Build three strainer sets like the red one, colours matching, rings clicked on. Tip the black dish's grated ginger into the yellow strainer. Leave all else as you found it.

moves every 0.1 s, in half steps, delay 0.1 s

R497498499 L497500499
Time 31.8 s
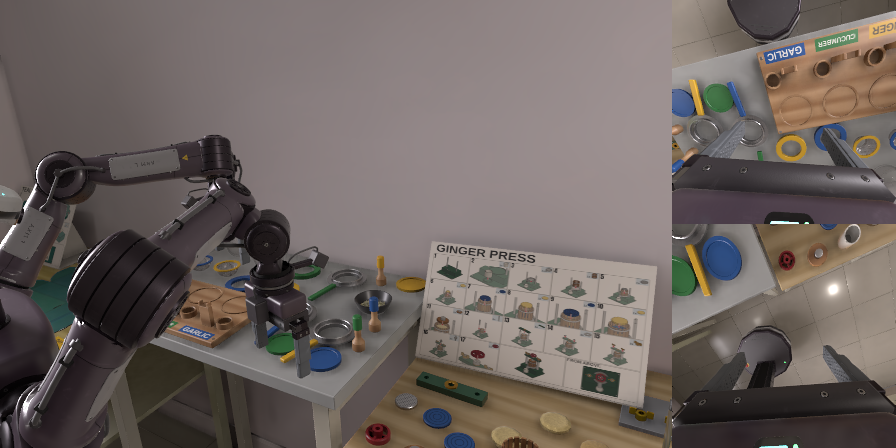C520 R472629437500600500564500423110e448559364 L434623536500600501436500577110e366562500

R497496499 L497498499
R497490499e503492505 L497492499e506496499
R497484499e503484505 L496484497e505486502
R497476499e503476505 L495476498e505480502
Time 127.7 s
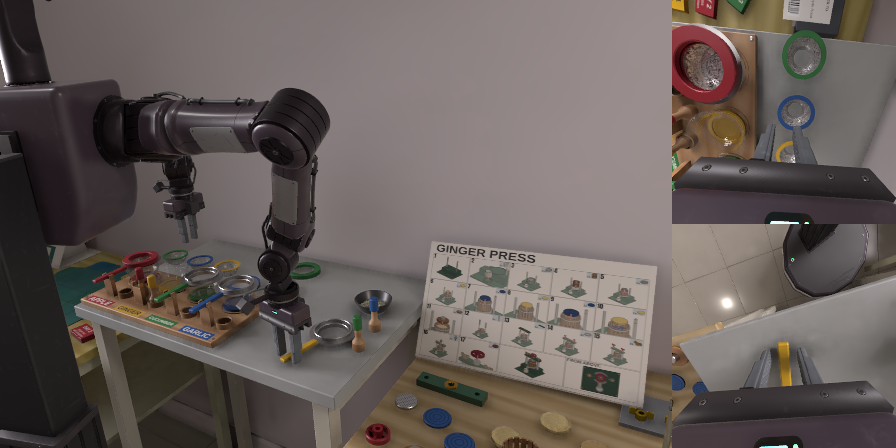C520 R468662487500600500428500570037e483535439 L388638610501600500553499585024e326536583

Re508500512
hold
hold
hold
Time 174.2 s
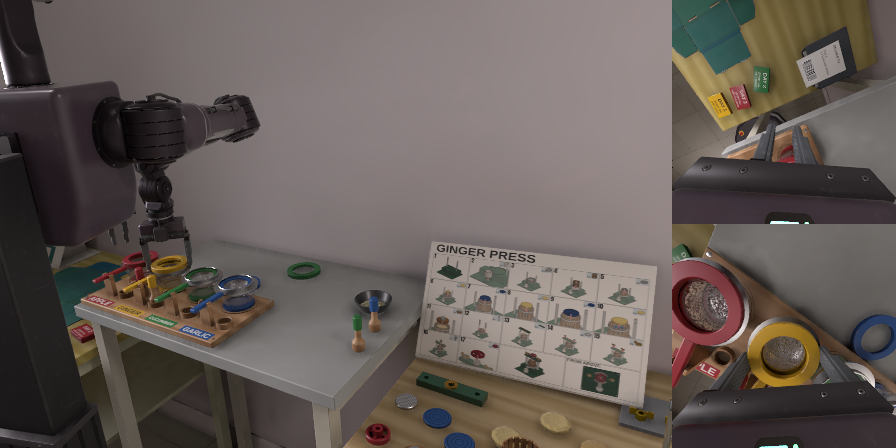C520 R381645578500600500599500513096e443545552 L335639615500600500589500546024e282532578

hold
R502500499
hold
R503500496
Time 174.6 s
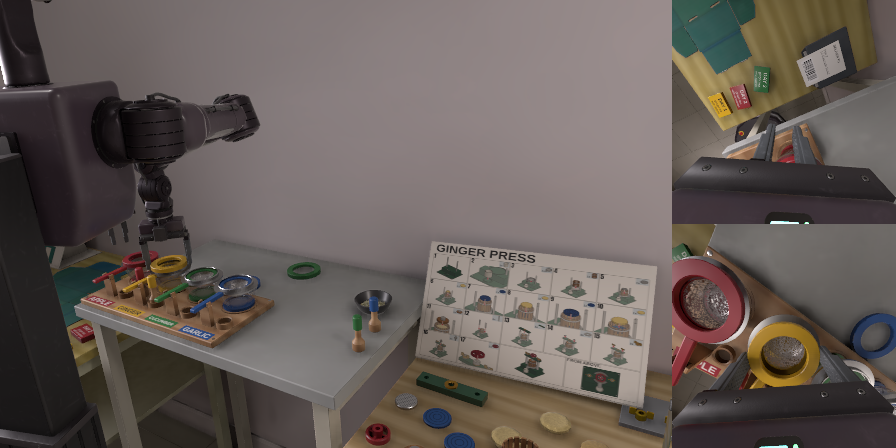C520 R381644578501600500599500513096e443545552 L335639615500600500589500546024e282532578

R503500496
hold
hold
hold
R503506496
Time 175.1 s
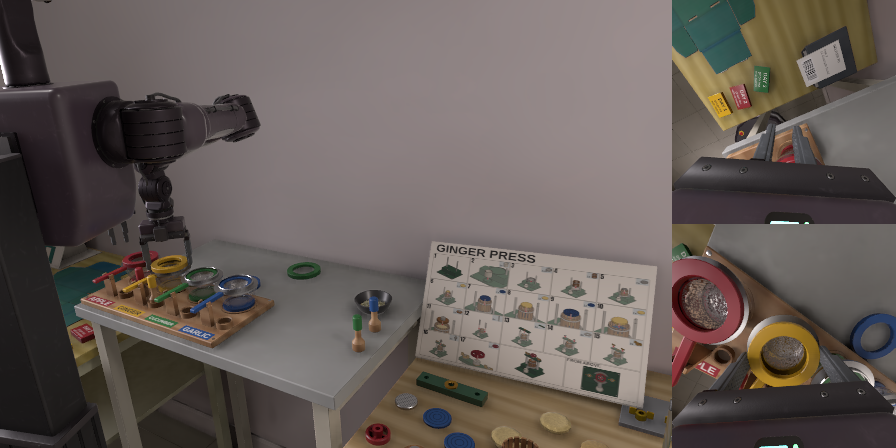C520 R381645578500600500599500513096e443545552 L335639615500600500589500546024e282532578

R503512496
hold
hold
hold
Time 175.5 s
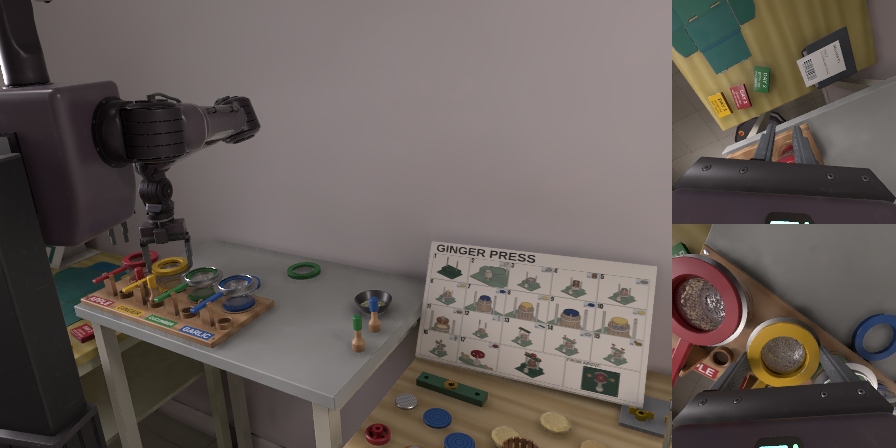C520 R381646578500600500599500513096e443546552 L335639615500600500589500546024e282532578

hold
R501500497502500499514
hold
hold
R502502499
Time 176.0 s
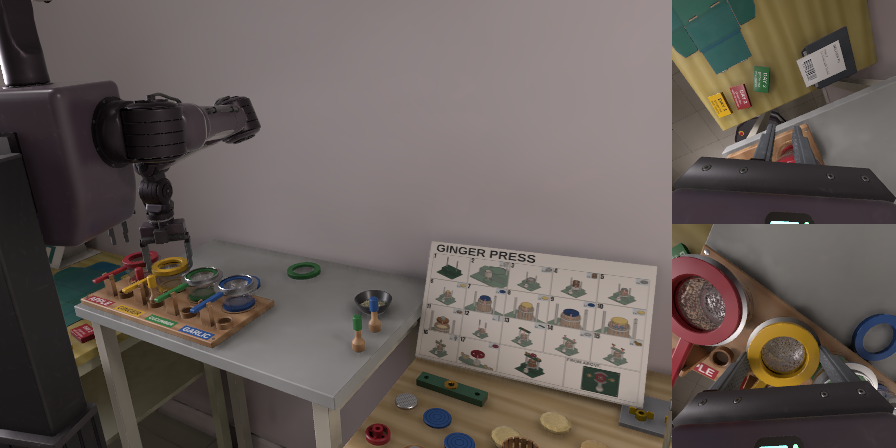C520 R381646578500600500599500513096e443546552 L335639615500600500589500546024e282532578

hold
hold
hold
hold
R503484496
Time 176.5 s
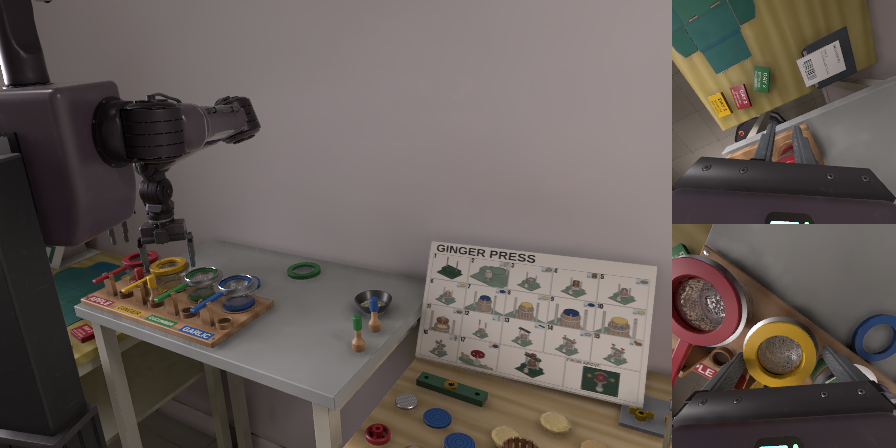C520 R381646578500600500599500513110e443546552 L335639615500600500589500546024e282532578

R503470496500500500460
R501476497
R498488496
hold
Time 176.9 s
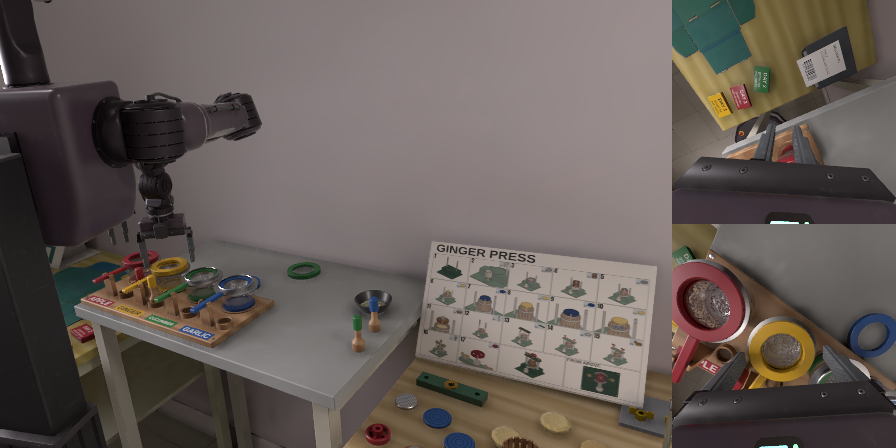C520 R382642578500600500599500513110e444544552 L335639615500600500589500546024e282532578

R501498497
hold
hold
hold
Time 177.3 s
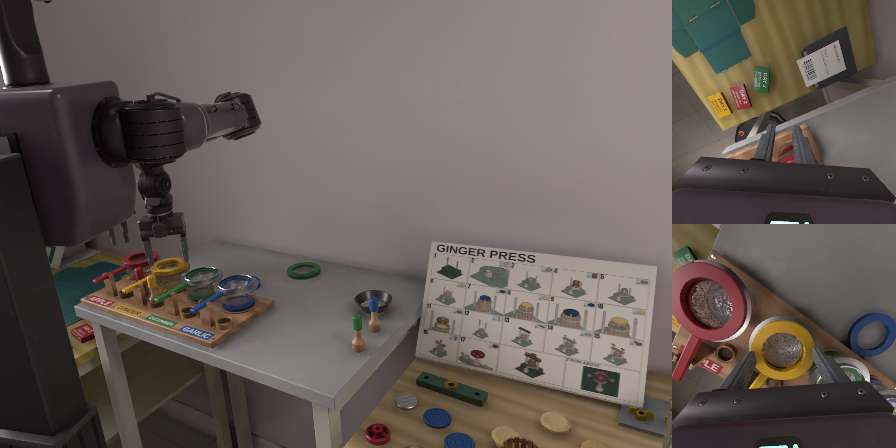C520 R381642578500600500599500513074e444544552 L335639615500600500589500546024e282532578

hold
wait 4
R503502496
R503508496
R501512497
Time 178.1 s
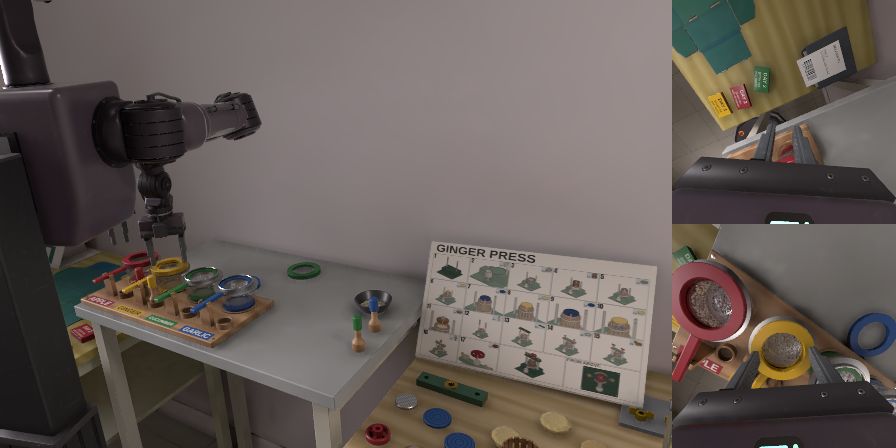C520 R381642578500600500599500513070e444544552 L335639615500600500589500546024e282532578

R500512496
R500518496
R500524496e490508503
R502530495
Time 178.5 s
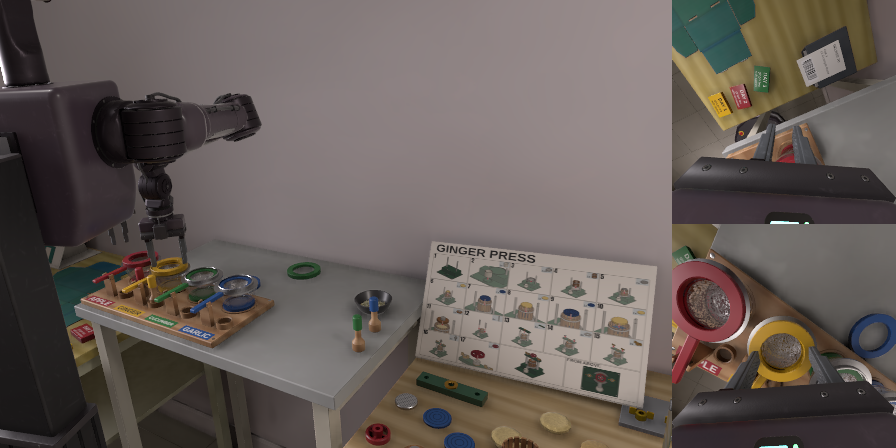C520 R381643578500600501599500513070e444545552 L335639615500600500589500546024e282532578

R502534495
hold
hold
R502516495
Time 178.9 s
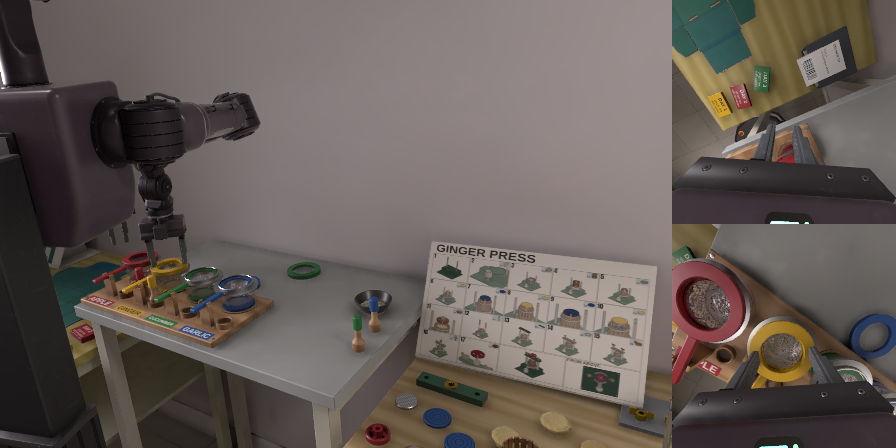C520 R381643578500600501599500513070e443545552 L335639614500600500589500546024e282532578

R502500495
R502494495
R502492495500500500540
R502490495
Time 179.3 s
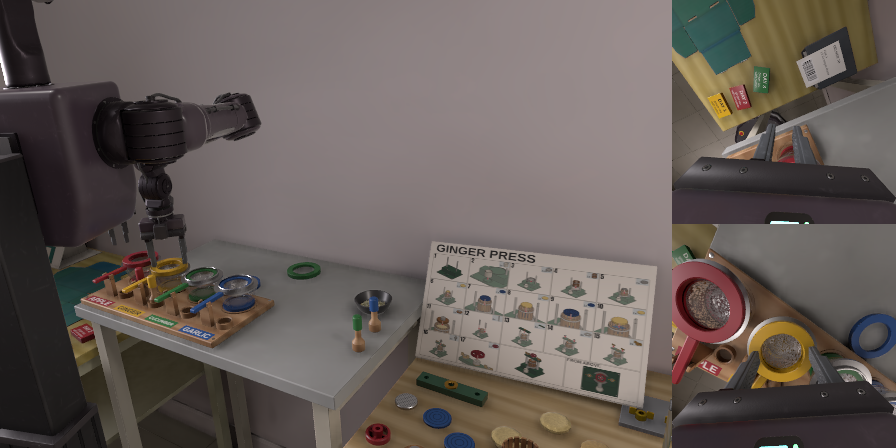C520 R381643579500600500599500513070e444545552 L335639615500600500589500546024e282532578

hold
hold
hold
hold
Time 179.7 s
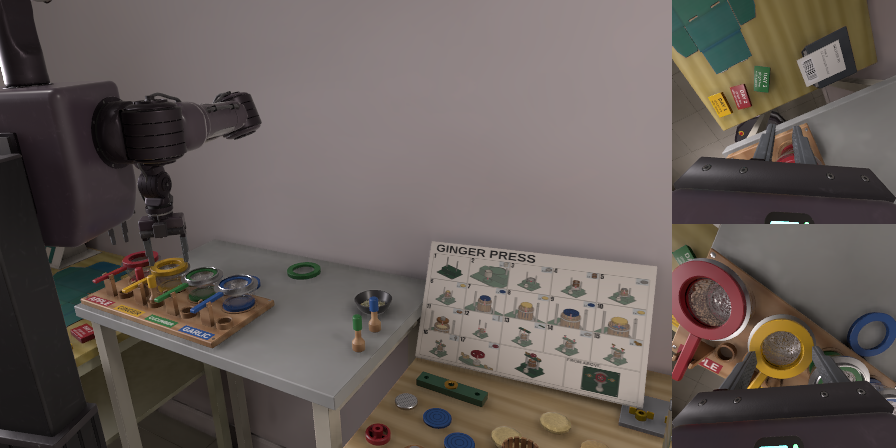C520 R381642578500600500599500513086e444544552 L335639615500600500589500546024e282532578

hold
R500498496
hold
hold
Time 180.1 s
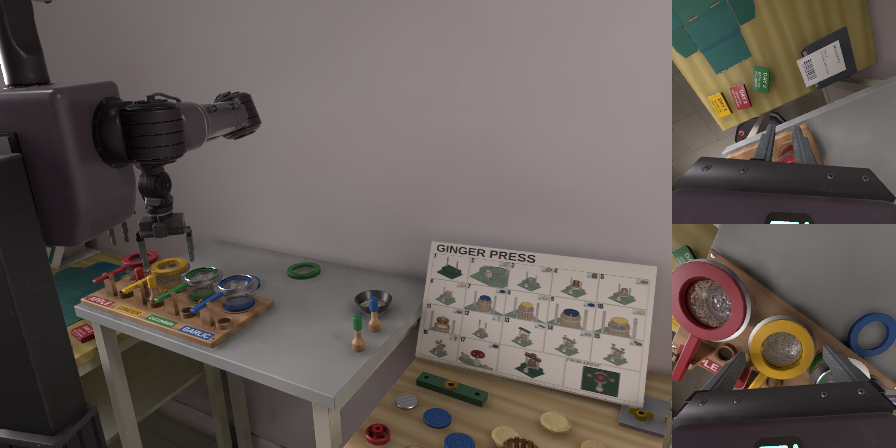C520 R381642578500600500599500513110e444544552 L335639615500600500589500546024e282532578

hold
R502510499
R502518499
R503514496
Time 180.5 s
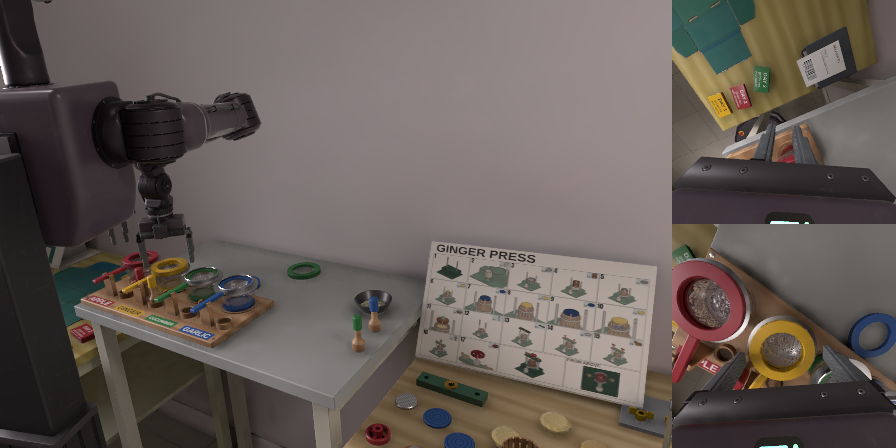C520 R381644578500600500599500513110e444544552 L335639615500600500589500546024e282532578

R503508496502500499474
hold
R500502496500500500500
hold
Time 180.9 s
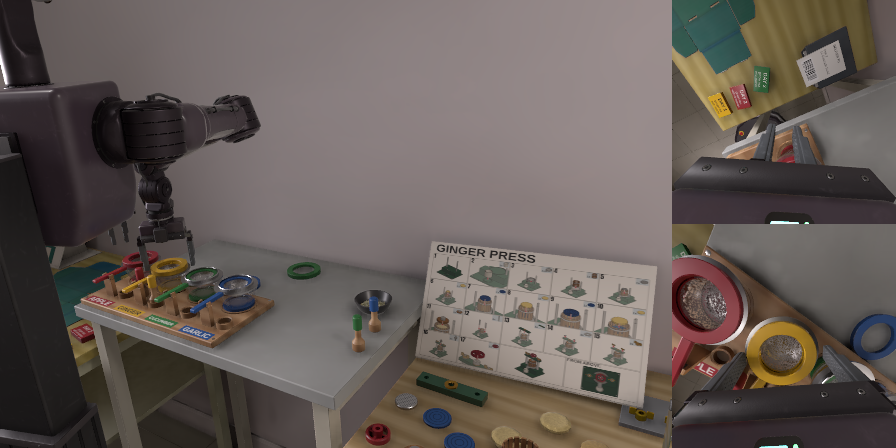C520 R381645578501600500599499514110e443546552 L335639615500600500589500546024e282532578

hold
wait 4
R503502496
hold
R503494496
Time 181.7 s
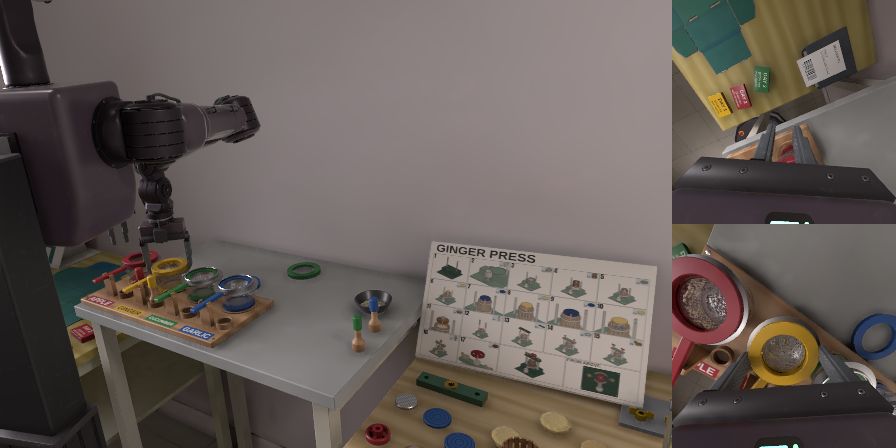C520 R381645578501600500599499514096e443546552 L335639615500600500589500546024e282532578

R503488496
R502488499
hold
hold
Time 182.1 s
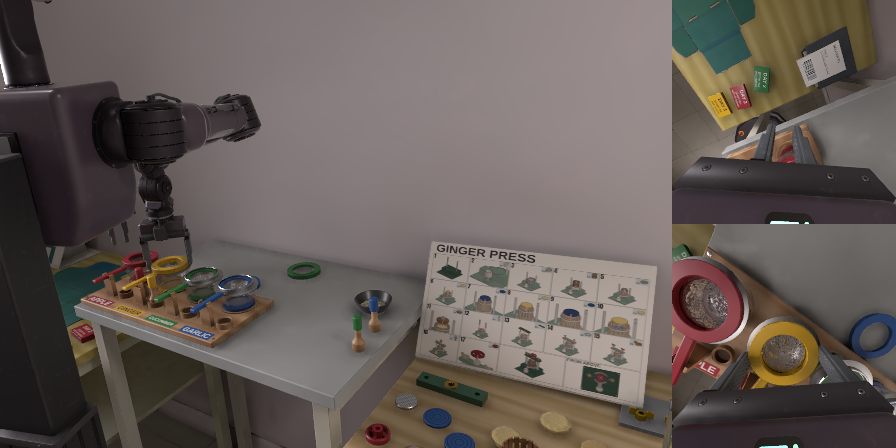C520 R382644578501600500599499513096e443545552 L335639615500600500589500546024e282532578

hold
R501502497
R501508497500500500514
R501508497
R501504497
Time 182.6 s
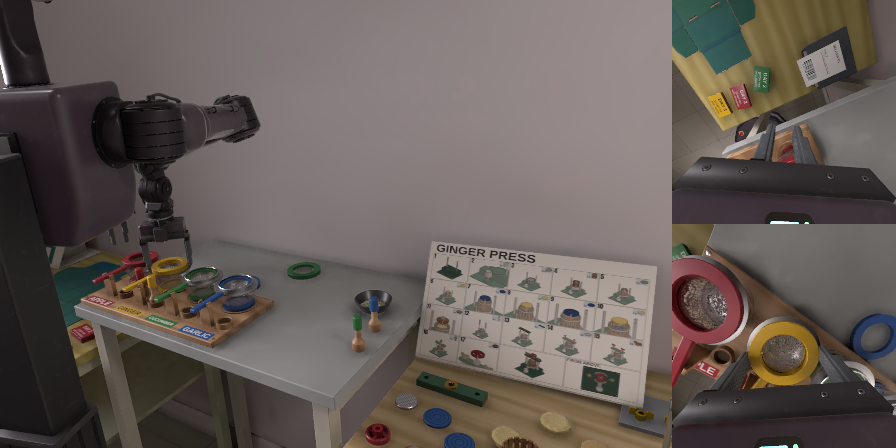C520 R381645578501600500599499514096e443546552 L335639615500600500589500546024e282532578

hold
hold
hold
hold
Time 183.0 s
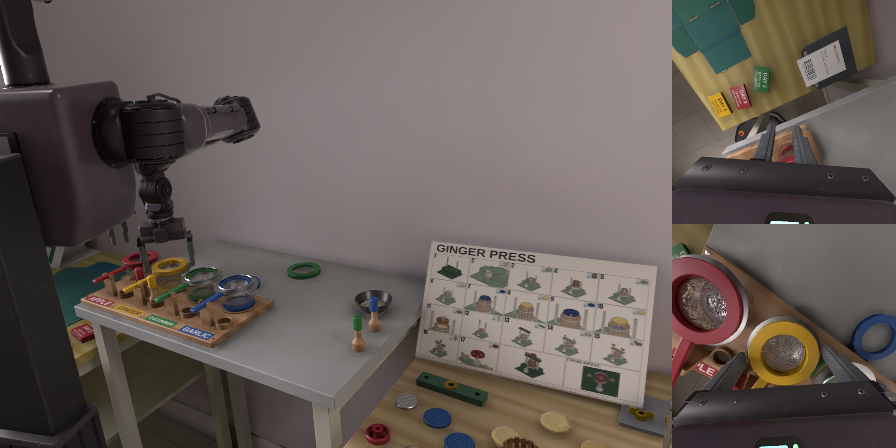C520 R381646578501600500599499514110e443546552 L335639615500600500589500546024e282532578

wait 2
R503480496
R508462498500498500500e508474498
R536458505500496500500e530468492
R568464511500496500500e549470483
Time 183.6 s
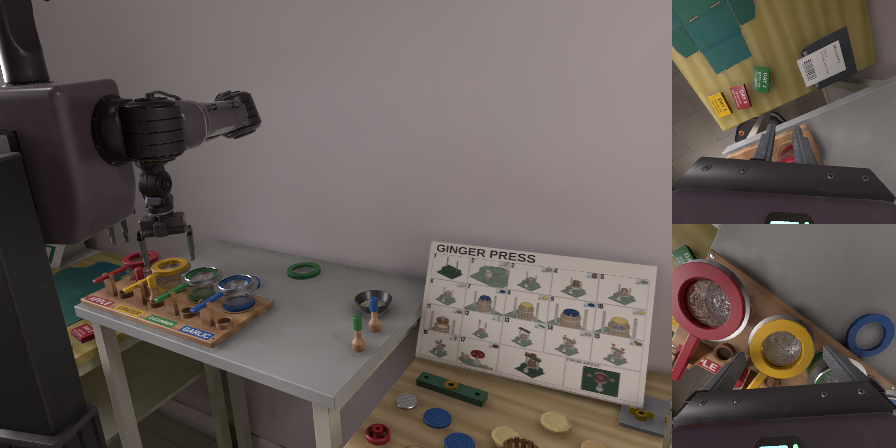C520 R383640579501600500599499515110e444543552 L335638615500600500589500546024e282531578

R592478515500496500500e564480476
R601490520500494500500e559480471
R603504519500494500500
R600506522500496500500
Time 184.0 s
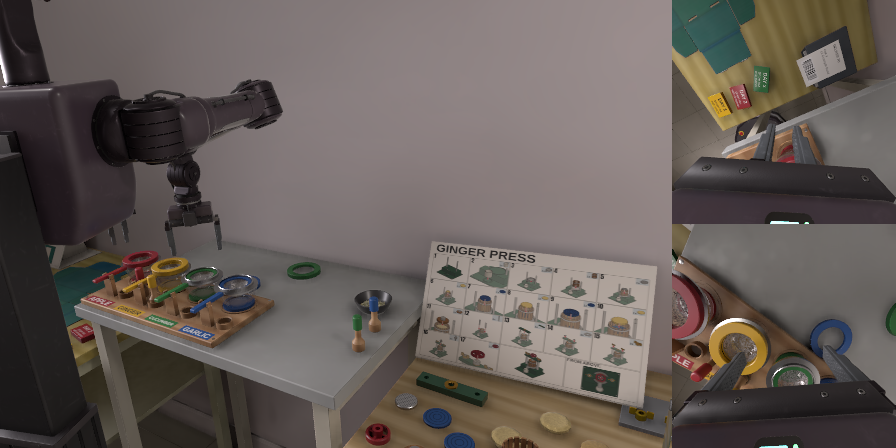C520 R403637583501600500598499519110e457538547 L335639615500600500589500546024e282532578

R601510520500496500500
R601514520500494500500
R601516520e532496475
R600520518500496500500
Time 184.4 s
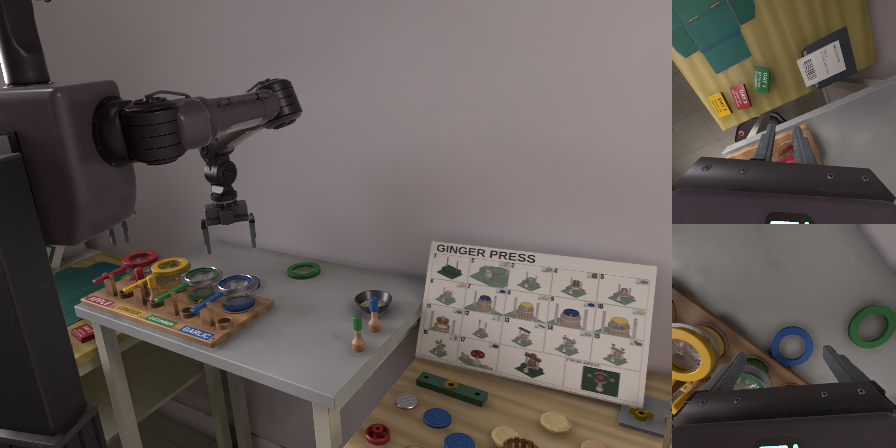C520 R425640588500600500597500522110e468537539 L335639615500600500589500546024e282532578

R599520521502494499500
R598524519500494500500
R596526520500496500500
R594528519502496499500
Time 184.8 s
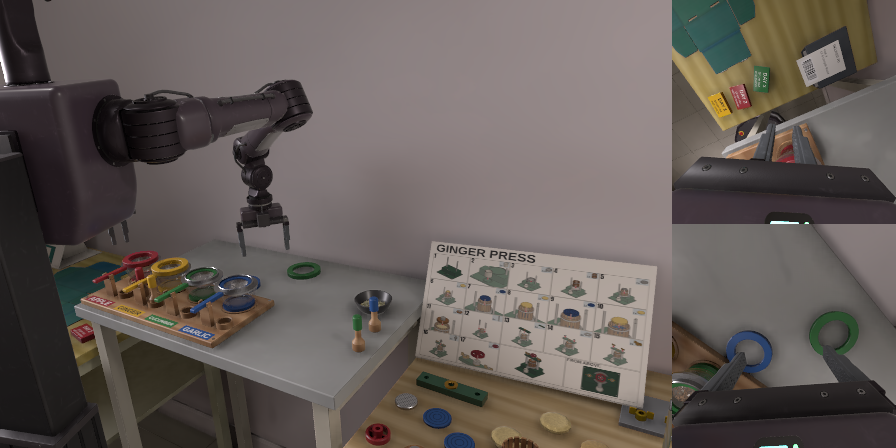C520 R448645593500600500597500526110e474538534 L335639615500600500589500546024e282532578

R590532516502494499500e495514504
R581534516
R560530513500496500500
R534526506499496498500
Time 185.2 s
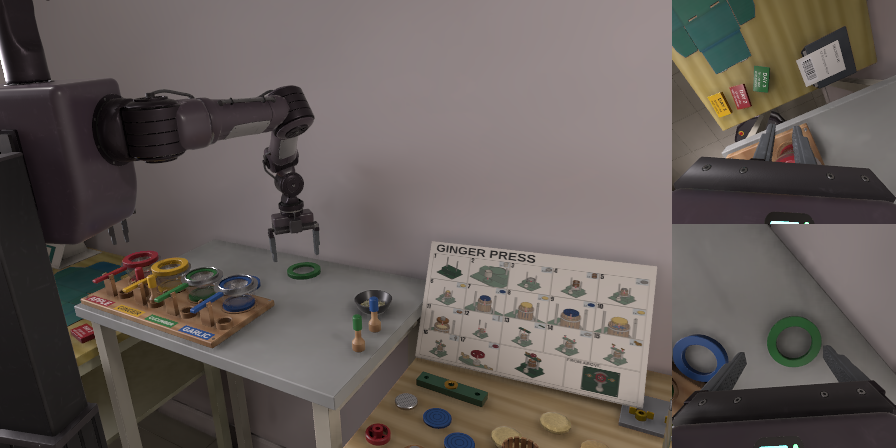C520 R467652597500600500596500529110e474541533 L335639615500600500589500546024e282531578

R514514502
hold
R498498496502500499500
hold
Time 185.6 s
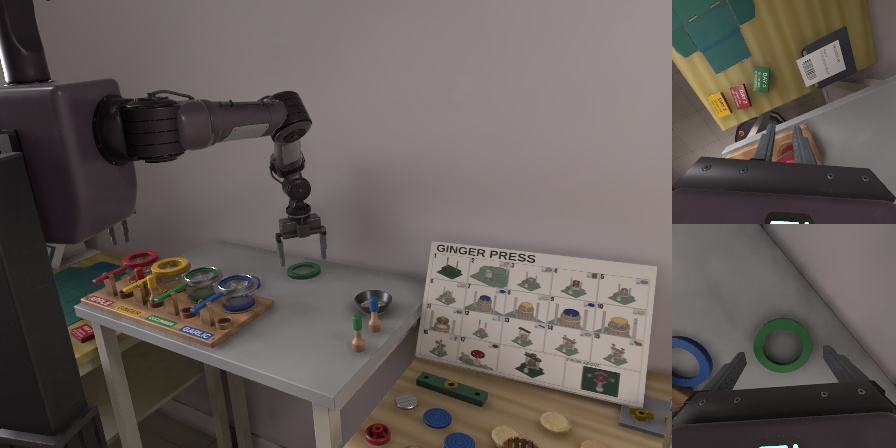C520 R470655598501600500595500531110e473544535 L335639615500600500589500546024e282531578

hold
hold
hold
R496498497
hold
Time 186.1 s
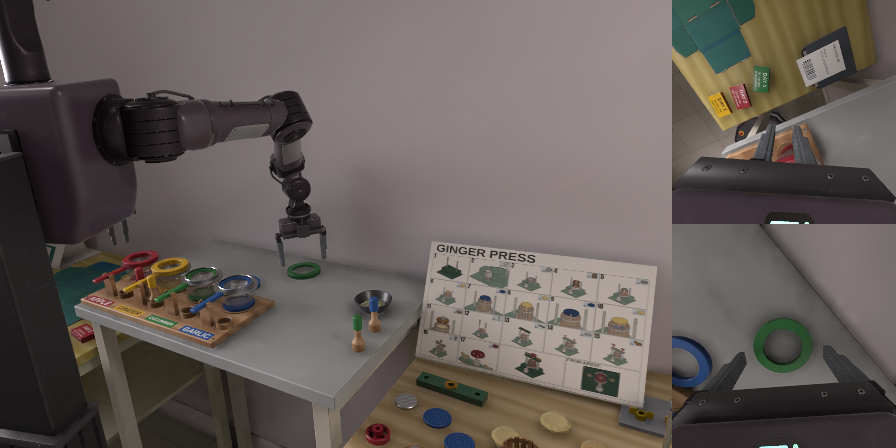C520 R470655598501600500595499531110e473544535 L335639615500600500589500546024e282531578

R496496497
hold
R499498498
hold
R500506496
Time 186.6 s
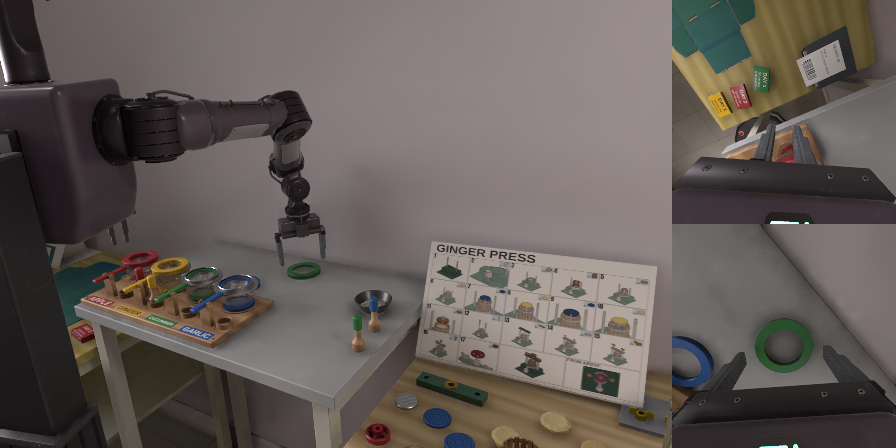C520 R469655598501600500595499531110e473544535 L335639615500600500589500546024e282531578

R500516496
R500522496
R500526496
R500524496
